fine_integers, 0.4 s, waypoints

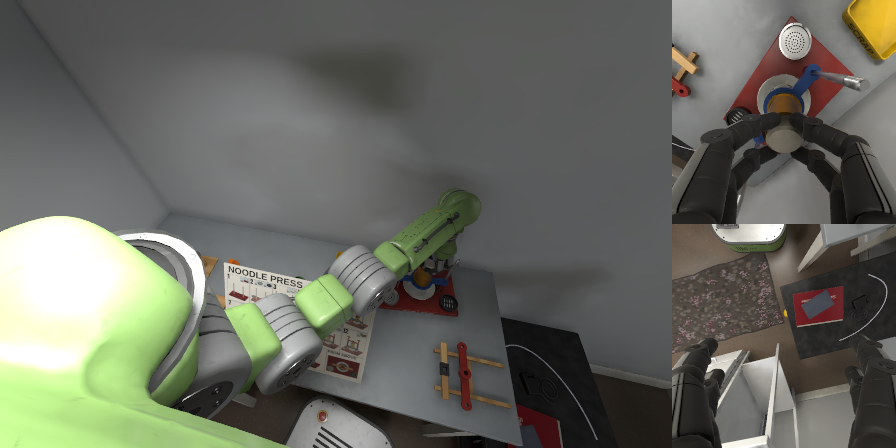R 206 -561 262, 0 0 -100, 100 1 0, 126, tips 18 -74 147, 18 74 147, -18 74 147, -18 -74 147. L 601 -23 182, 0 -1 -100, 53 85 0, 7, tips 19 12 146, 18 -11 145, -18 -13 145, -18 15 145. Base. Head 28 50. Camera 101 34 872, 56 30 -77, 47 -88 0
20599,-56137,26165,-22107,-22315,35,12610,1842,-7385,14667,1842,7367,14672,-1842,7367,14672,-1842,-7367,14672,60129,-2252,18202,8731,30134,-69,721,1887,1205,14554,1842,-1116,14504,-1842,-1337,14533,-1842,1476,14537,0,0,0,4876,8755

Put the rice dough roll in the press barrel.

20601,-56145,26165,-22114,-22322,51,12610,1842,-7381,14669,1842,7362,14675,-1842,7362,14675,-1842,-7362,14675,60170,-2254,18463,8731,30135,-70,3057,1809,2512,14656,1842,-2534,14622,-1842,-2549,14625,-1842,2484,14642,-2,-5,2,4855,8746
